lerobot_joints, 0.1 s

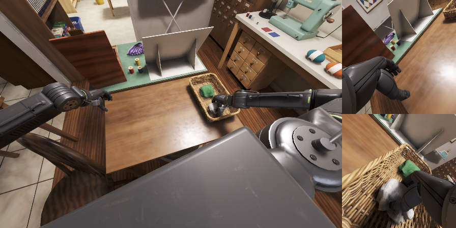R joints 91 97 -134 117 20 -29 72, 359 -433 28, 0 0 -100, 99 -12 0, 24, tips 12 14 105, 18 51 107, 3 51 106, -11 46 104, -25 47 93. L joints 78 48 -91 108 58 -50 45, 534 109 152, -4 -10 -99, -89 45 -1, 50, tips 13 -8 104, 18 -70 105, 3 -70 105, -10 -71 102, -23 -72 92. Torso joints 714. Base. Head -25 59. Camera 113 -29 608, 46 -21 -86, -42 -91 0
{"right_j1.pos": 90.5, "right_j2.pos": 97.2, "right_j3.pos": -134.3, "right_j4.pos": 117.4, "right_j5.pos": 19.7, "right_j6.pos": -28.5, "right_j7.pos": 72.4, "right_grip.pos": 30, "right_thumb_x.pos": 11.9, "right_thumb_y.pos": 14.3, "right_thumb_z.pos": 105.2, "right_index_x.pos": 17.7, "right_index_y.pos": 51.0, "right_index_z.pos": 106.5, "right_middle_x.pos": 3.2, "right_middle_y.pos": 50.6, "right_middle_z.pos": 105.8, "right_ring_x.pos": -11.4, "right_ring_y.pos": 46.4, "right_ring_z.pos": 103.6, "right_little_x.pos": -25.0, "right_little_y.pos": 46.7, "right_little_z.pos": 93.3, "left_j1.pos": 77.8, "left_j2.pos": 47.9, "left_j3.pos": -90.7, "left_j4.pos": 107.8, "left_j5.pos": 58.3, "left_j6.pos": -50.1, "left_j7.pos": 44.7, "left_grip.pos": 62, "left_thumb_x.pos": 12.5, "left_thumb_y.pos": -8.0, "left_thumb_z.pos": 104.3, "left_index_x.pos": 17.7, "left_index_y.pos": -70.0, "left_index_z.pos": 105.0, "left_middle_x.pos": 3.4, "left_middle_y.pos": -70.4, "left_middle_z.pos": 105.0, "left_ring_x.pos": -10.3, "left_ring_y.pos": -71.1, "left_ring_z.pos": 102.0, "left_little_x.pos": -23.1, "left_little_y.pos": -72.3, "left_little_z.pos": 91.7, "t1.pos": 713.9, "forward.pos": 0.0, "left.pos": 0.0, "turn_left.pos": 0.0, "pan.pos": -24.9, "tilt.pos": 59.4}

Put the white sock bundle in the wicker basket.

{"right_j1.pos": 90.7, "right_j2.pos": 97.1, "right_j3.pos": -134.7, "right_j4.pos": 117.3, "right_j5.pos": 18.9, "right_j6.pos": -28.4, "right_j7.pos": 73.2, "right_grip.pos": 54, "right_thumb_x.pos": 12.9, "right_thumb_y.pos": 9.3, "right_thumb_z.pos": 104.1, "right_index_x.pos": 17.7, "right_index_y.pos": 69.0, "right_index_z.pos": 104.5, "right_middle_x.pos": 3.2, "right_middle_y.pos": 66.0, "right_middle_z.pos": 105.5, "right_ring_x.pos": -11.4, "right_ring_y.pos": 71.4, "right_ring_z.pos": 102.6, "right_little_x.pos": -23.0, "right_little_y.pos": 70.7, "right_little_z.pos": 92.3, "left_j1.pos": 77.8, "left_j2.pos": 47.9, "left_j3.pos": -90.7, "left_j4.pos": 107.8, "left_j5.pos": 58.4, "left_j6.pos": -50.2, "left_j7.pos": 44.7, "left_grip.pos": 62, "left_thumb_x.pos": 12.6, "left_thumb_y.pos": -8.3, "left_thumb_z.pos": 104.2, "left_index_x.pos": 17.7, "left_index_y.pos": -70.2, "left_index_z.pos": 105.0, "left_middle_x.pos": 3.4, "left_middle_y.pos": -70.6, "left_middle_z.pos": 105.0, "left_ring_x.pos": -10.2, "left_ring_y.pos": -70.7, "left_ring_z.pos": 102.0, "left_little_x.pos": -23.7, "left_little_y.pos": -73.2, "left_little_z.pos": 92.1, "t1.pos": 713.7, "forward.pos": 0.0, "left.pos": 0.0, "turn_left.pos": 0.0, "pan.pos": -24.8, "tilt.pos": 59.4}
